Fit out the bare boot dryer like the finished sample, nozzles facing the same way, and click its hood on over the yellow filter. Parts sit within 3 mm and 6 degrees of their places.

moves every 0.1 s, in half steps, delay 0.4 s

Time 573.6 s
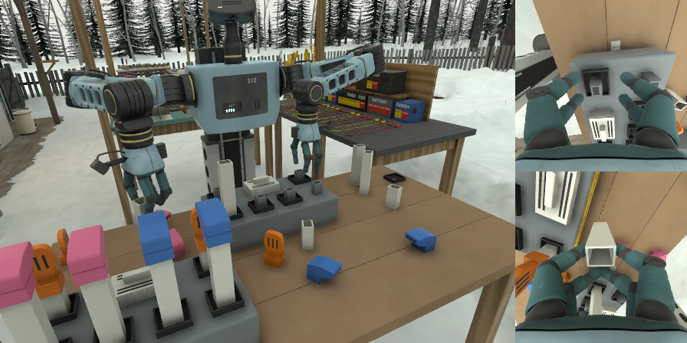C523 R444571390500600500424500565027t519478630i519521630m481506626r481495626e392520446 L538587471500600501523501403044t519530631i519469631m481469631r481531631e593518522

R637460574501430498500 L666492484499588497500t500501501
R623462594501428498500 L661494485499586497500m500496501
R605462613499428497500e546474502 L643508487499576497500t500501500
R587462628501430498500e534472506 L621526489499564497500r500501500
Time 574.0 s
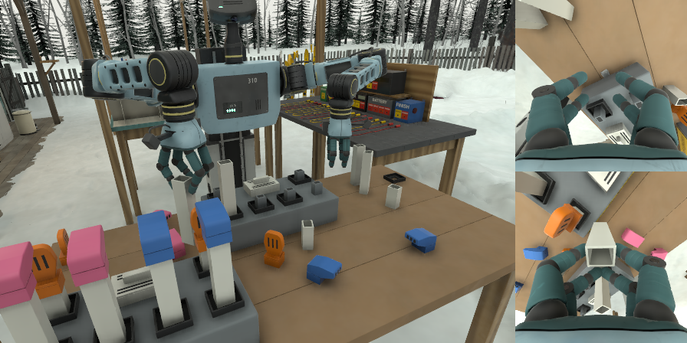C523 R467562393499600500406499535027t519478630i519521630m481506626r481495626e408515441 L563585468499600501477501403032t519525630i519477630m481477630r481523630e599522535

R567464638501436498500 L591552491499548497500
R549470638500442500500 L564572494499536497500
R532492621500454500500 L539574497499522497500
R519516599503464499500 L524562498499514497500
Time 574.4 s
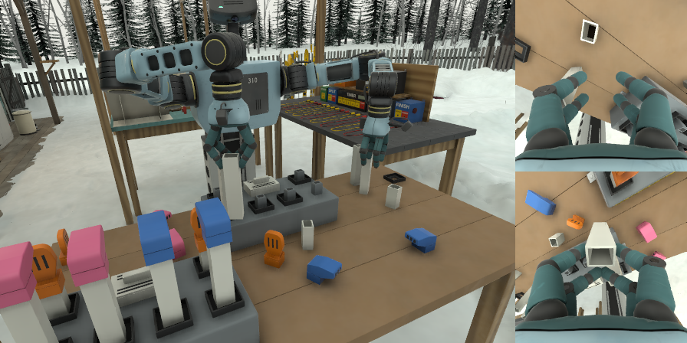C523 R487555410499600499400499495027t519478630i519521630m481506626r481495626e417511441 L588586465499600501437500423038t519528631i519473631m481473631r481527631e600524541

R509534569503476499500 L511540500
R501540543503486499500
R498528523
R497516509
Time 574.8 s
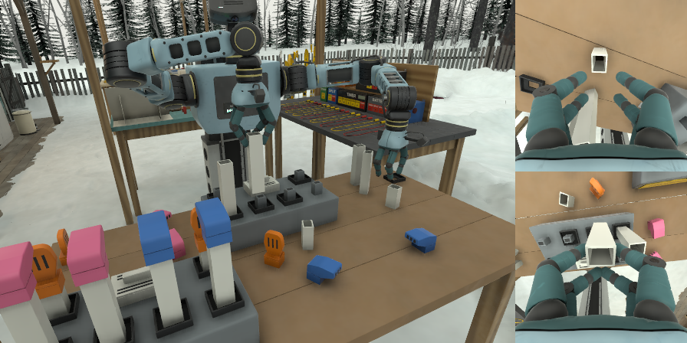C523 R494553430499600499406499466027t519478630i519521630m481506626r481495626e419508441 L597597464500600501425500434039t519528631i519473631m481473631r481528631e600528540

hold
L497498501
hold
hold
